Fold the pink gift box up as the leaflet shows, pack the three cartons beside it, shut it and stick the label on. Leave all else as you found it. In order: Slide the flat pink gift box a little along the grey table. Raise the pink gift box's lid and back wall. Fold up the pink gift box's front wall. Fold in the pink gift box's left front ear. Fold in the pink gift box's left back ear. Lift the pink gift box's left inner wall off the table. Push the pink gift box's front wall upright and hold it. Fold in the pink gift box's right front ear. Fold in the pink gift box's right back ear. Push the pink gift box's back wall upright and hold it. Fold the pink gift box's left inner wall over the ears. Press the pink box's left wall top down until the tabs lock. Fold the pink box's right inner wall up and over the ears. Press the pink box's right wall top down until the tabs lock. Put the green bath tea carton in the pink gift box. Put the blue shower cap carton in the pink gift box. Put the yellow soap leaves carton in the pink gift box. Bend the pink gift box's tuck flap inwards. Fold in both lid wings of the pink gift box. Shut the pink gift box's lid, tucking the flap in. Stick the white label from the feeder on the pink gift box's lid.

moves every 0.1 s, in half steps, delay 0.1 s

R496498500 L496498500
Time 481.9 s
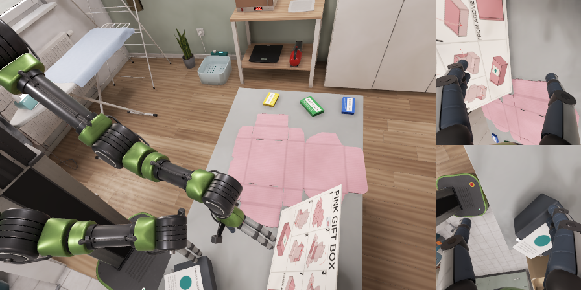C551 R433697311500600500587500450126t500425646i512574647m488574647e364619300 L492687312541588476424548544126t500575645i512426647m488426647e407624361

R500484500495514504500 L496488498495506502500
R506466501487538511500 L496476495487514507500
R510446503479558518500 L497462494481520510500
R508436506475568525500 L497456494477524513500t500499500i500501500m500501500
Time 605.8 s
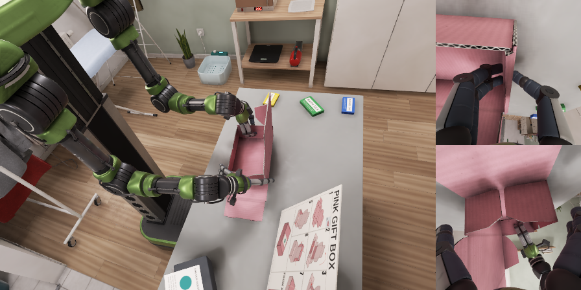C551 R491705375522569569407494536126t500400629i512599631m488599631e380677367 L503711432530595488527504596009t500512643i512485644m488487645e410675467

R486454466500514518500t500505504i500494504m500495504
R491462479503514520500t500504503m500494503
R493468487506516519500t500507504i500492505m500491506 Lt500485492m500512495
R496470495508516520500t500508505i500497501m500492504
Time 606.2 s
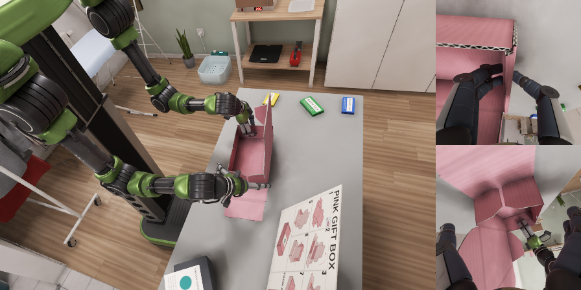C551 R489697369520571567411484543126t500404632i512594634m488593635e383676366 L503711432530595488527504596009t500512643i512485644m488487645e410675467

R497472501509518521500t500509506i500494504m500494504
R499476506509518521500t500508505i500493505m500493504
R502478510511518522500t500506504i500490507
R503480515511520522500t500505503i500493504m500496503
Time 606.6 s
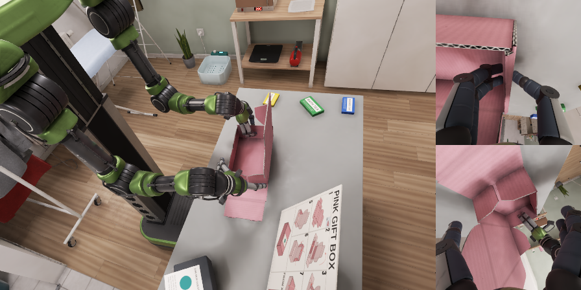C551 R489693369518570569419471551126t500413638i512587639m488586639e386676365 L503711432530595488527504596009t500511643i512485644m488487644e410675467

R506480519513520523500t500508505i500493504m500493505
R507482522513522523500t500509506i500494504m500491506
R510484523513522523500t500507504i500492504m500488505
R511486526511520522500t500502501i500498501m500497501
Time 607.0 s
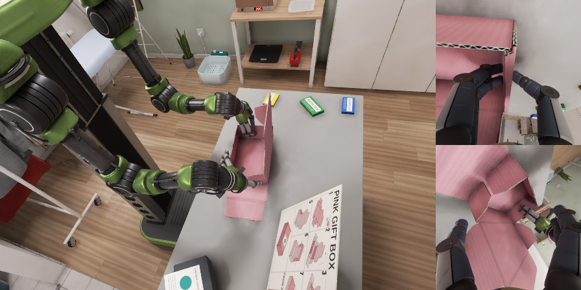C551 R490690372518567572430457557126t500422644i512579644m488578644e389675364 L503711432530595488527504596009t500511643i512485644m488487644e410675467

R514488530511520522500t500508503i500492503m500493503
R515488532511520522500t500503501i500498502m500495501
R515490535512522520500t500511501i500490502m500490501 Lt500485492i500508499
R517490536510522519500t500508501i500494501m500496501
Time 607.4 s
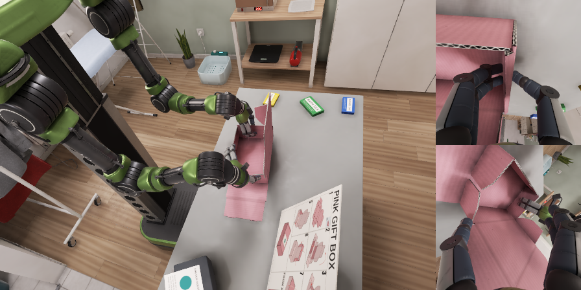C551 R492688377519564574444444562126t500427646i512574647m488570647e393674364 L503711432530595488527504596009t500511643i512485644m488487644e410675467

R519490537510520519500t500507502i500492501m500496501
R519494537509520518500t500500499i500500499m500498499
R518496539509520518500t500507499i500493499m500491499
R520498540509520518500t500507498i500491499m500491499
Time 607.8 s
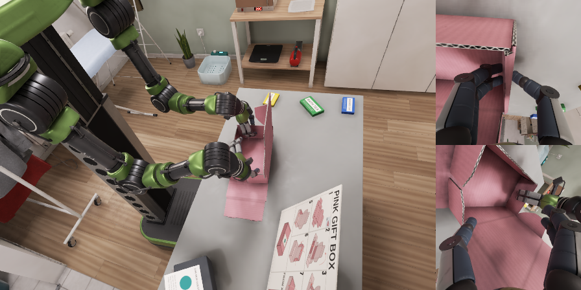C551 R496687383521562576459435564114t500434647i512566647m488564647e397673365 L503711432530595488527504596009t500511643i512484645m488486644e410675467

R522498541509520518500t500510499i500490499m500490499
R522500541509520518500t500510500i500489500m500490500
R522500541508520515500t500512500i500488500
R521502542506518514500t500505500i500490500m500495500
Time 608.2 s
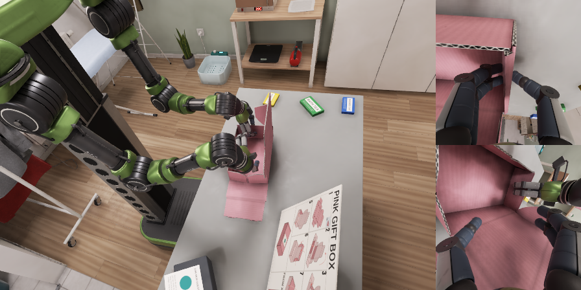C551 R500686390524560576474428565090t500446646i512554647m488552647e401672367 L503711432530595488527504596009t500511643i512484645m488486644e410675467

R521504542506518514500t500507500i500493500m500492500
R521504542506518514500i500495500m500495500
R521506542505518512500t500509500i500495500m500492500
R520508544505516512500t500504500i500495500 Lt500485492i500509497m500512496
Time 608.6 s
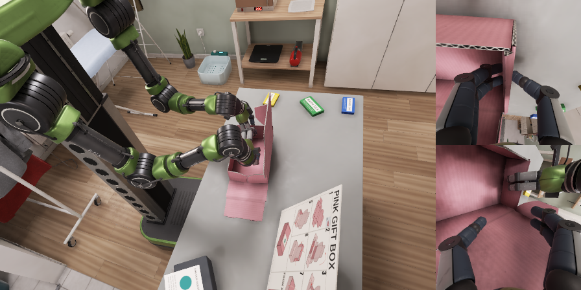C551 R504687397527560576488424564074t500454646i512545647m488545647e405670369 L503711432530595488527504596009t500511643i512484645m488486644e410675467

R521508542505514512500t500508500i500492500m500491500
R521510542505514512500t500502500i500498500m500498500
R519512542504514509500t500509499i500494500m500494500
R518512543504512509500t500506500i500494500m500494500
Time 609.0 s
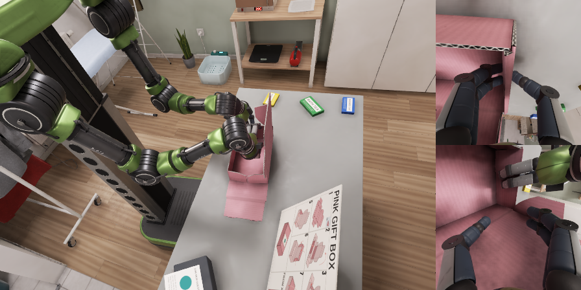C551 R507689405529560575499422563062t500460646i512539647m488539647e409669371 L503711432530595488527504596008t500511642i512484645m488486644e410675467

R517512541503512506500t500512500i500488500m500488500
R517516541503510506500t500510500i500488500m500488500
R514520541503508506500t500505499i500497499m500497499
R517528550507506508500t500512497i500491498m500491498
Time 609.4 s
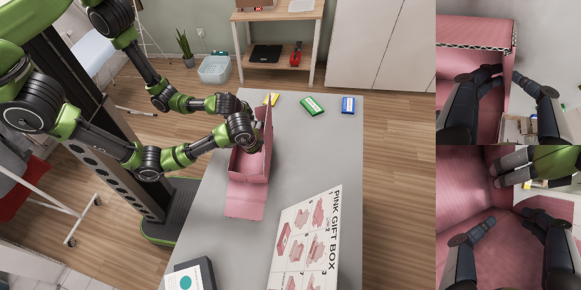C551 R511692412531559574506421561039t500472646i512528647m488528647e411668373 L503711432530595488527504596008t500511642i512484645m488486645e410675467

R516534556507504508500t500504500i500495500m500495500
R512530542t500507498i500493499m500493499
R505516525503502504500t500499502i500500501m500500501
Rt500504500i500497500m500497500
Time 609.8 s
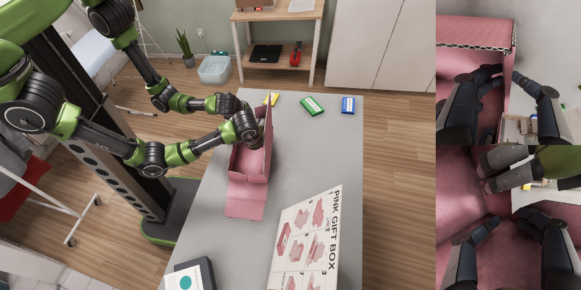C551 R513697420531558575511419558027t500479644i512522646m488522646e414666376 L503711432530595488527504596008t500511642i512484645m488486644e410675467

Rt500510497i500492498m500492498
R498498499t500498501i500500501m500500501
Ri500502501m500502501
hold
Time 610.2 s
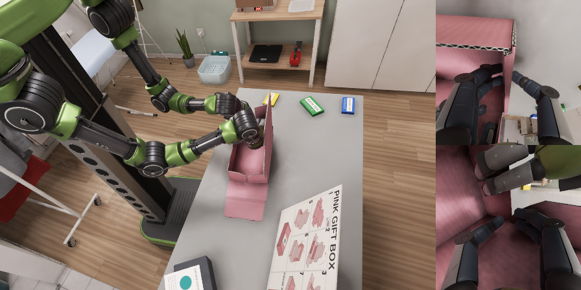C551 R514697420531558575512419557020t500482644i512519646m488519646e414666376 L503711432530595488527504596008t500511642i512484645m488486644e410675467

R498498499
R496496498t500499500
hold
hold
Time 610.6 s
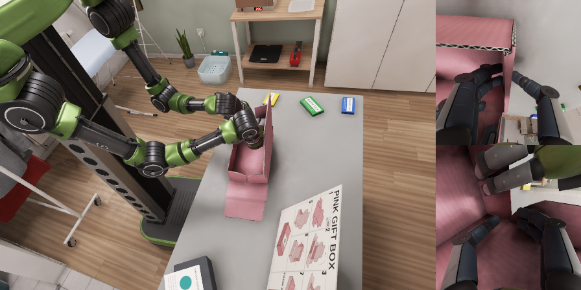C551 R513697420531558575512419557028t500477646i512522647m488522647e414666376 L503711432530595488527504596008t500511642i512484645m488486644e410675467

hold
R501516512503500499500
R504532522504498497500
R503538524505496498500
R502530517505496496500
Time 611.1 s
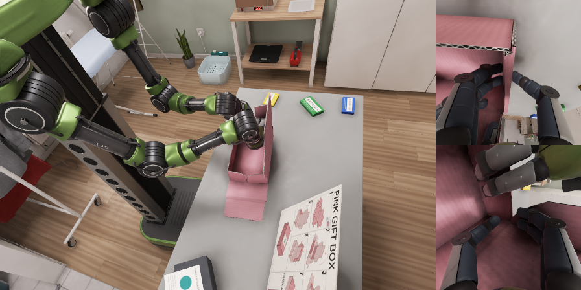C551 R514699421531557576511418557028t500477646i512522647m488522647e414666376 L503711432530595488527504596008t500511642i512484645m488486644e410675467

R500522509 Lt500482491i500511497m500513497
R500520504502496496500m500501500
R499518502499496497500
R498520499497496496500
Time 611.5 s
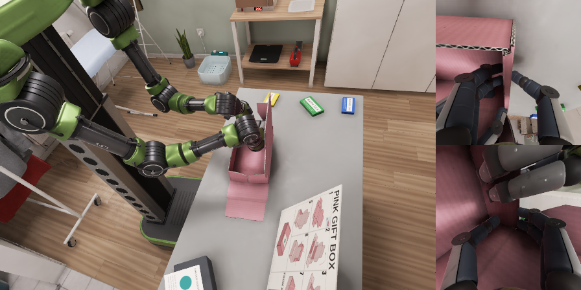C551 R514704424530555578509417555029t500477646i512523647m488522646e414666377 L503711432530595488527503596008t500511642i512485645m488487645e410675467

R498524499i500498500
R498526499496498498500i500495500
R499524502495498497500i500492500m500497500
R499520502495498497500i500488499m500494499
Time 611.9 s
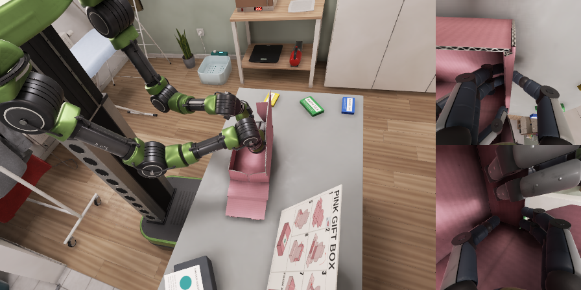C551 R514705423530554579505417555035t500477646i512531647m488527647e414666376 L503711433530595488527503596007t500511643i512486645m488489645e410675467

R499518502495498497500i500485498m500492499
R498516504496498500500i500483497m500490498 Lt500481490i500507498m500509497
Ri500481497m500489498
Ri500479496m500488497
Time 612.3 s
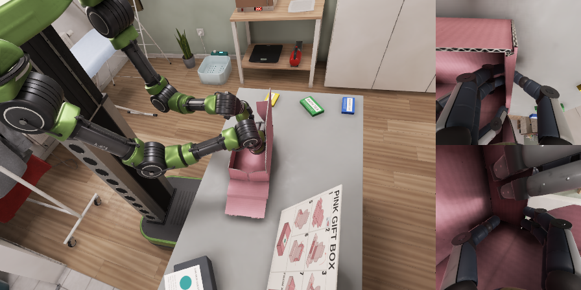C551 R515706423530553579502416555037t500477646i512533648m488529648e413666376 L503711433530595488527503596005t500511643i512487645m488490645e410675467

Ri500477496m500487497
Ri500476495m500486497
Ri500475495m500486497
Ri500474494m500486496
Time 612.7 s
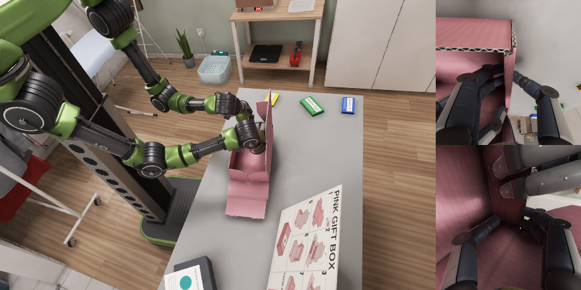C551 R515706423529553580502416554035t500477646i512531648m488527647e413666376 L503711433530595489527503596005t500511642i512487645m488489645e410675467

Ri500473493m500486496
R497520501i500473493m500486496
R496520498i500471492m500495499
R496520495i500470492m500506502
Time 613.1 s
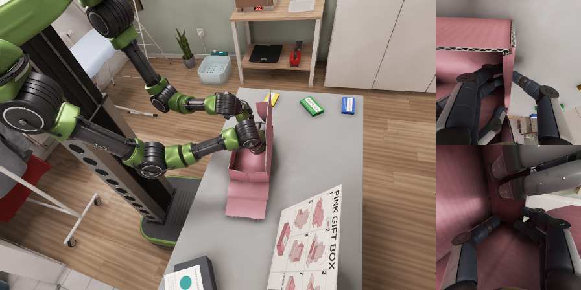C551 R515705423529552580502416554029t500477646i512530648m488515644e414666376 L503711433530595489527503596005t500510642i512487645m488489645e411675467

R496522495i500468491m500509503
Ri500467490
R496522498i500465489 L498502499
Ri500464488
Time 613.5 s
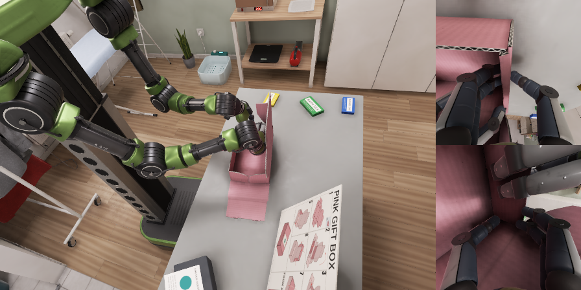C551 R514706422529552580502416554032t500477646i512531648m488521646e413666376 L503711433530595489527503596005t500510642i512487645m488489645e411675467

Ri500462487
Ri500461486
Ri500460486
Ri500459485
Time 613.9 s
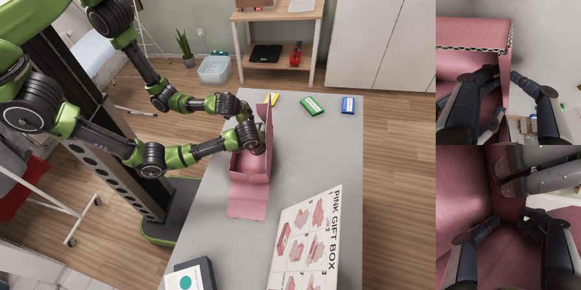C551 R514706422529552580502416554033t500477646i512531648m488522647e413666376 L503711433530595488527503596004t500509642i512487645m488489645e411675467

Ri500458484
Ri500457483
R496522498i500457482
R496522495i500457482
R494524495
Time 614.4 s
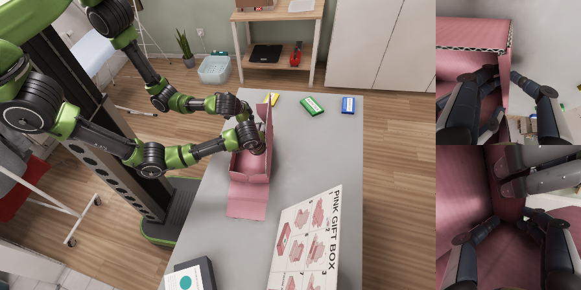C551 R514706422529552580502416554032t500477646i512530648m488522647e413666376 L503711433530595488527503596004t500509642i512487645m488489645e411675467

Ri500456481 Lt500484491i500508496m500510495
R494524495
Ri500456480
hold
hold
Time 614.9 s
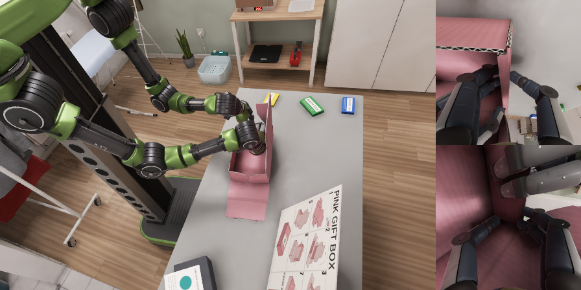C551 R514706422529552580502416554032t500477646i512530648m488522647e413667376 L504711433530595488527503596004t500509642i512487645m488489645e411675467

hold
Lt500489495i500504499m500507498
Lt500492497i500502500m500505499
Lt500494497i500501500m500503499
Lt500495498i500499500m500502499
R494524495 Lt500496498m500502499
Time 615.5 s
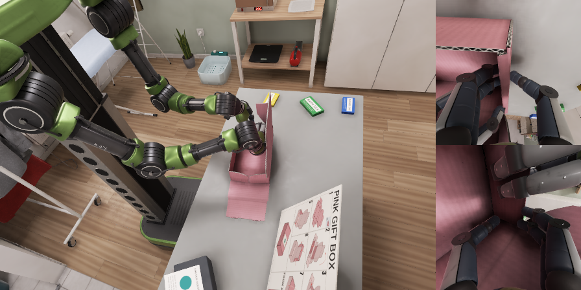C551 R514706422529552580502416554032t500477646i512530648m488522647e413667376 L503711433530595488527503596005t500509642i512486645m488488645e411675467

Lt500497499i500499500m500501500
Li500501499m500501500
Lt500495498i500502499m500502500
Lt500495499
Lt500496499i500501500m500501500
hold
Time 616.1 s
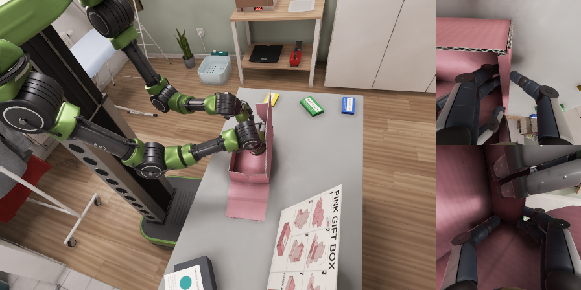C551 R514706422530552580502416554032t500477646i512530648m488522647e413667376 L503711433530595489527503596006t500510643i512486645m488488646e410675467

Lt500495498m500502500
hold
R495526493
R495528493 Li500502500
hold
R495528493
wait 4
R494526495490500502500
hold
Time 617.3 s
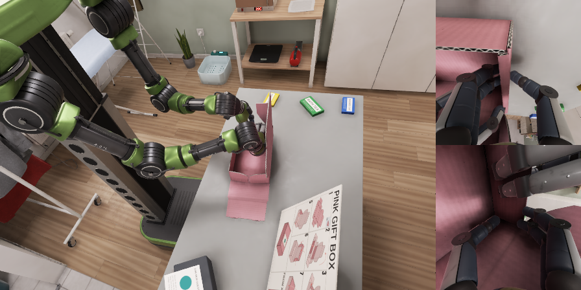C551 R514706422529552580502416554033t500477646i512532648m488522647e413666375 L503711433530595489527503596006t500510643i512486645m488488646e411675467

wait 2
R493528492
R493530492
R494532490 L499504497
R492532489 Lt500496499
R492532489
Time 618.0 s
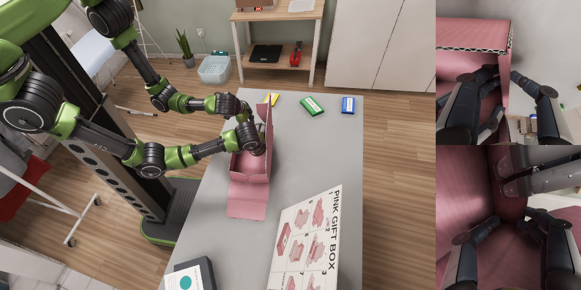C551 R514706421529552580502416554034t500477646i512534648m488522647e413667375 L503711433530595488527503596006t500510643i512486645m488488646e411675467

R492532489
hold
hold
Ri500450479
hold
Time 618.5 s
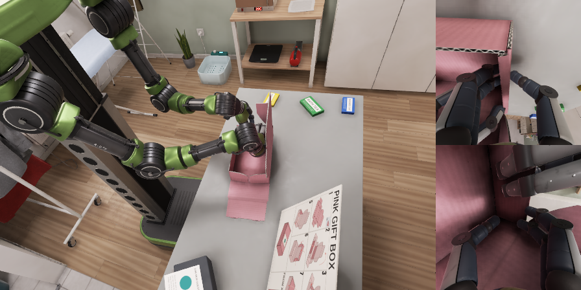C551 R514707421530552580502416554035t500477646i512536649m488522647e413667375 L503711433530595488527503596006t500510643i512486645m488488646e410675467

hold
R493516496t500494500i500455482m500507500
R494504499
R492490503488498510500t500489500i500460484m500511500
R490482506486496518500t500496500i500459483m500504500 Lt500495498i500502499m500503499
R487486507486494522500t500490500i500470487m500509500 Li500503499
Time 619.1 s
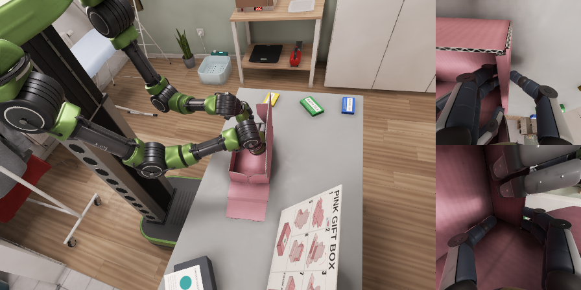C551 R514705422528555579504417556042t500469646i512528646m488529647e413666376 L503712432530595488527503596006t500509643i512485646m488487647e410675467

R486494506490496519500t500493500i500476489m500511500 Lt500497499
R492496507493496512500i500515505m500508500 Li500504499
R493502505i500532511m500503500
R494508503i500533510
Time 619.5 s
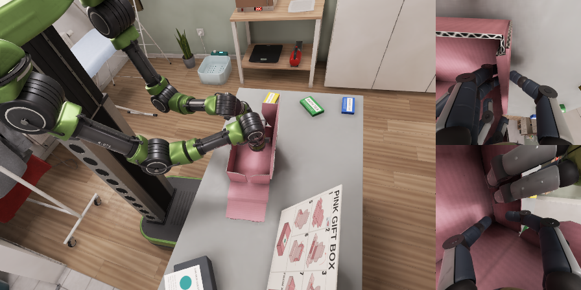C551 R512704423520561576512421560045t500462646i512509639m488538647e418664377 L503712432530595488527503596006t500509643i512486645m488487647e410675467

R497510501 L499502502t500498499i500503499
R497512501i500516502 Lt500496499
R498514499i500515502 Lt500495498
R498516499i500514502 Lm500501500
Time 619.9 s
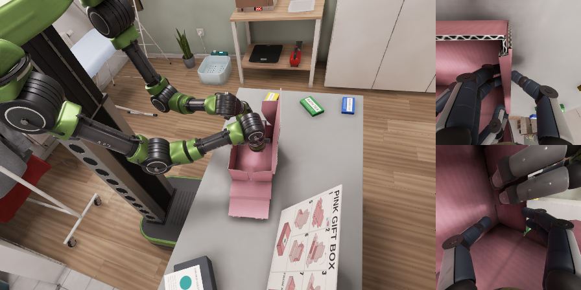C551 R512706423519562576512422561056t500461646i512531645m488538647e418664378 L503712433530595489527503596006t500511644i512487645m488489646e410675467

R498518499i500513501 Lt500495498
R498520499
R498518499 Li500503499
R497516501 Lt500494498
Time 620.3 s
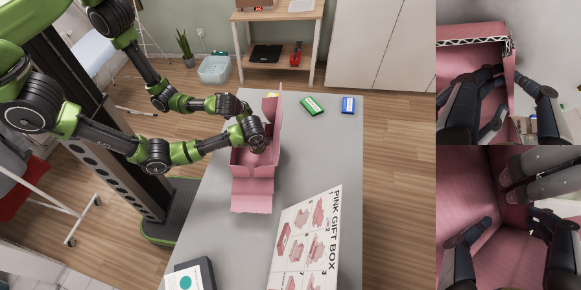C551 R512709422519562576511421561059t500464645i512542646m488538647e418664377 L503712433530595489527503596006t500511644i512486645m488489646e410675467

Rt500496500i500502501
Rt500494501 Li500502499m500504498
Rt500492501i500499502
Rt500491501i500498502 Lm500503499
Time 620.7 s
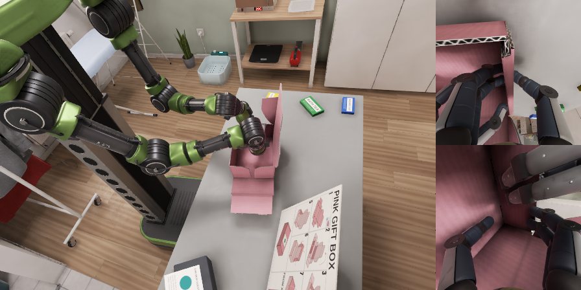C551 R512709421519561577511421560057t500466645i512543646m488538647e418664377 L503712433530595489527503596006t500511644i512486645m488489646e410675467

Rt500490501i500498502
Rt500490500i500499501
Rt500489500i500500501
R498506499t500489500
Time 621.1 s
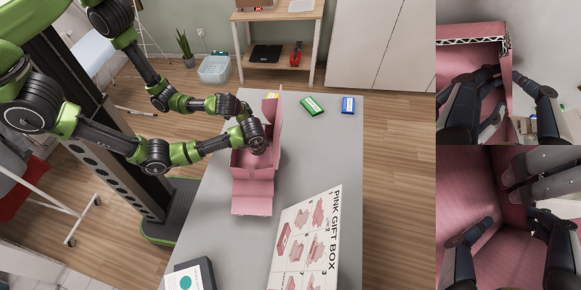C551 R512709422519561577511421560056t500465645i512537647m488538647e418664377 L503712433530595489527503596006t500510644i512486645m488489646e410675467

R497498489t500489500
R496486482498504499500i500504501
R499474484498510499500t500492500i500505501
R503466490498516499500t500498500i500502500m500499500
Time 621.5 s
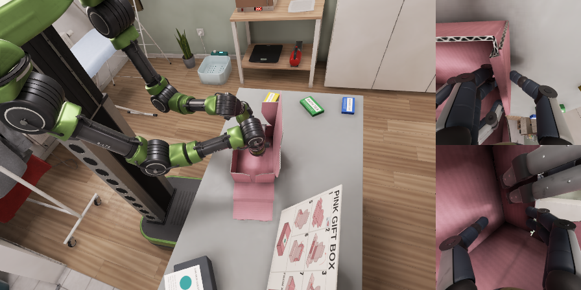C551 R512708420520561576512421560066t500455645i512538647m488538647e417664376 L504712433530595489527503596005t500509643i512485645m488488646e410675467

R505466496498518499500t500508500i500495499m500495500
R503476499500514500500t500503500i500499499m500500499
R502486501500508500500t500505500m500501500
Rt500503500
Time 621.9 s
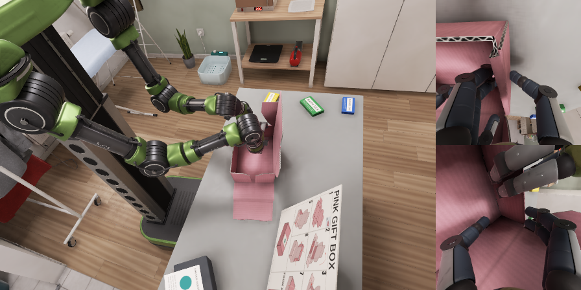C551 R513704419527562574517422560061t500458645i512536647m488536646e416665376 L503712433530595489527503596005t500509643i512485645m488488646e410675467

Ri500501500
hold
hold
R497504510510492498500
R497510519519482499500
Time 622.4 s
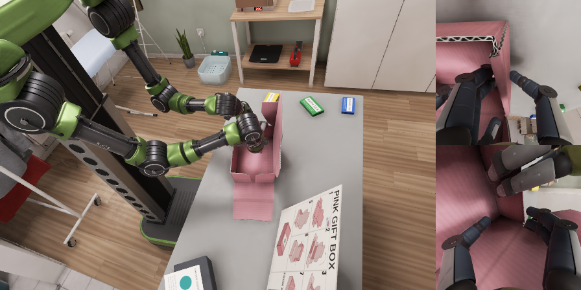C551 R513703419527562574518422559060t500461645i512538647m488538647e416665376 L504712433530595489527503596005t500509643i512485645m488488646e410675467

R498514526526476498500
R499514527528476499500
R499512520521482500500
R497510510
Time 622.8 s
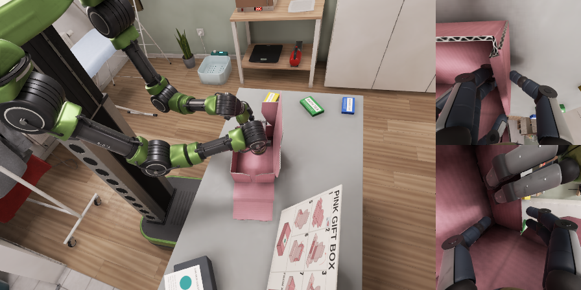C551 R513705424517550585510414549060t500461645i512538647m488538647e418664375 L504712433530595489527503596005t500509643i512485645m488488646e410675467

R498508504
R497510501
R498512499
R498512499
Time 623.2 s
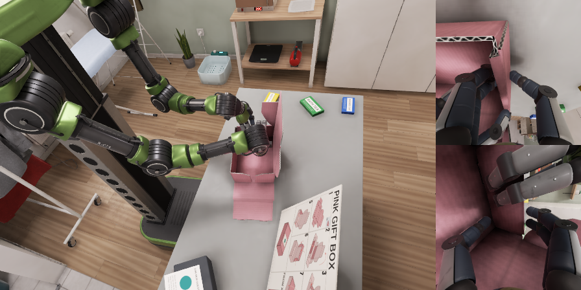C551 R513707424515548587509412547060t500461645i512538647m488538647e420663375 L504712433530595489527503596005t500509643i512485645m488488646e410675467

R498508499
hold
Ri500498500
Rm500497500
Lt500497499i500504499m500505498
Ri500497500
R498504499t500502500i500498500m500498500
R498508499t500509499i500493499m500493499
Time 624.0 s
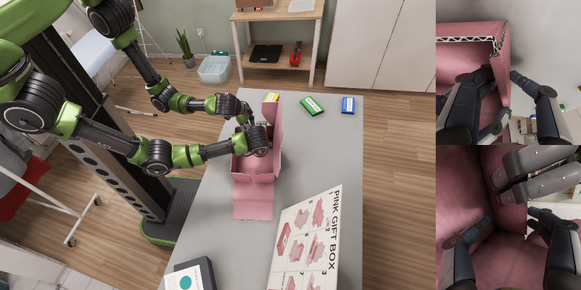C551 R513708424515548587509412547062t500461645i512539647m488540647e420663375 L503712433530595489527503596005t500509643i512485645m488488646e410675467

R496510498t500515497i500488498m500488498
R496514498t500521495i500482497m500482497
R496516498t500513497i500484498m500484498
R496520495t500508498i500484498m500484498
